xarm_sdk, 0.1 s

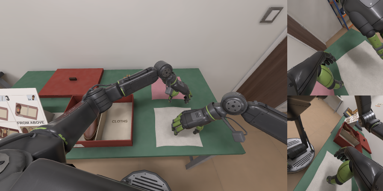R 347 -110 125, -1 0 -100, -24 97 0, 70, tips 15 5 124, 21 90 126, 4 90 125, -13 90 122, -28 91 109. L 518 -69 124, 0 -1 -100, -22 97 -1, 70, tips 15 -4 124, 21 -89 126, 4 -89 125, -12 -90 122, -27 -89 109. Base. Head 14 49. Camera 99 18 619, 63 16 -76, 25 -97 0
right.set_servo_cartesian([347.2, -110.5, 124.6, 179.9, -0.3, -166.2])
right.set_gripper_position(620)
right.move_thumb(15.0, 4.6, 124.2)
right.move_index(21.4, 89.5, 125.6)
right.move_middle(3.8, 89.6, 125.4)
right.move_ring(-13.0, 90.1, 122.1)
right.move_little(-27.9, 91.2, 108.5)
left.set_servo_cartesian([517.9, -69.3, 124.1, -179.4, -0.3, -167.1])
left.set_gripper_position(621)
left.move_thumb(15.3, -4.1, 124.2)
left.move_index(21.1, -89.3, 125.5)
left.move_middle(4.1, -89.3, 124.9)
left.move_ring(-12.4, -90.1, 121.7)
left.move_little(-26.9, -89.4, 109.1)
base.move(0.0, 0.0, 0.0)
head.move(14.2, 49.3)

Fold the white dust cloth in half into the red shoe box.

right.set_servo_cartesian([347.6, -110.3, 84.4, 179.8, -0.4, -166.2])
right.set_gripper_position(617)
right.move_thumb(14.4, 4.9, 124.3)
right.move_index(21.4, 89.7, 125.6)
right.move_middle(3.7, 89.3, 124.7)
right.move_ring(-13.0, 90.0, 122.1)
right.move_little(-27.8, 91.3, 108.9)
left.set_servo_cartesian([517.1, -66.7, 84.5, -179.3, -0.3, -167.0])
left.set_gripper_position(620)
left.move_thumb(15.1, -4.3, 124.2)
left.move_index(21.2, -89.9, 125.6)
left.move_middle(4.0, -89.2, 124.8)
left.move_ring(-12.4, -90.0, 121.7)
left.move_little(-27.3, -91.5, 109.0)
base.move(-0.1, 0.2, 0.0)
